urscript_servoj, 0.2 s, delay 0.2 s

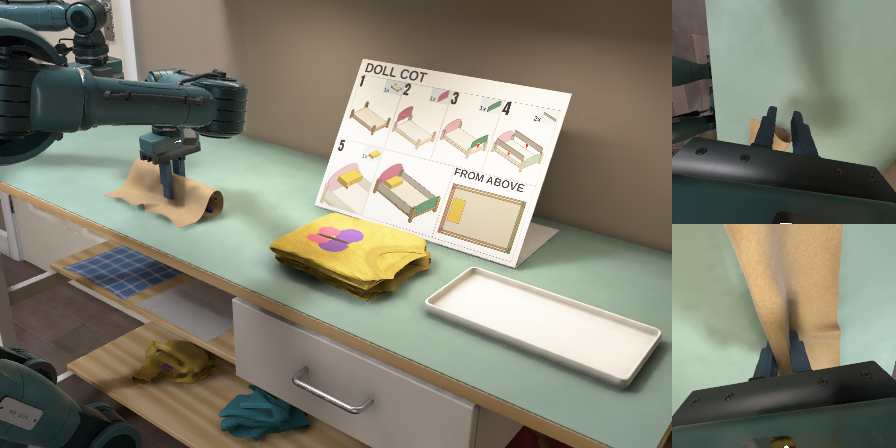R joints 78 14 -92 84 79 -84 -19, 463 -6 20, 0 0 -100, -100 -1 0, 17. L joints 88 48 -86 106 89 -93 -32, 449 206 125, 0 1 -100, 100 0 0, 21. Torso joints 315. Base. Camera -375 -1116 568, 70 58 -41, 64 -77 1
servoj([1.3553, 0.2375, -1.6069, 1.4650, 1.3735, -1.4611, -0.3345]) # right
rq_move(217) # right
servoj([1.5289, 0.8399, -1.5076, 1.8475, 1.5459, -1.6170, -0.5633]) # left
rq_move(205) # left
set_torso([0.315])
set_base([0.000, 0.000, 0.0000])

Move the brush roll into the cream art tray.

servoj([1.3773, 0.2450, -1.5882, 1.4875, 1.3891, -1.4879, -0.3247]) # right
rq_move(235) # right
servoj([1.5297, 0.8404, -1.5073, 1.8485, 1.5465, -1.6177, -0.5629]) # left
set_base([0.000, 0.000, 0.0001])
